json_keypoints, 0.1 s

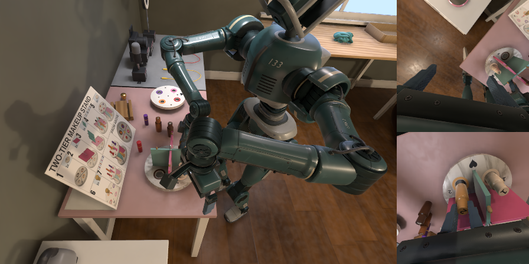R 416 -11 126, 25 -13 -96, 43 90 -1, 22. L 514 289 324, 0 0 -100, 0 -100 0, 110. Base. Camera 664 507 836, -35 -57 -74, -89 45 8
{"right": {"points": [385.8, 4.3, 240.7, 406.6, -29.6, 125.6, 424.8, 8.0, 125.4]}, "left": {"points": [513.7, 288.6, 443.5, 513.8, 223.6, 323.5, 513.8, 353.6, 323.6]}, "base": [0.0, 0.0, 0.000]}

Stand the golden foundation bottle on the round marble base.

{"right": {"points": [385.1, 3.7, 237.6, 407.8, -26.4, 122.4, 422.5, 4.1, 122.3]}, "left": {"points": [513.6, 288.5, 443.7, 513.7, 223.6, 323.7, 513.6, 353.6, 323.7]}, "base": [-0.1, -0.1, 0.000]}
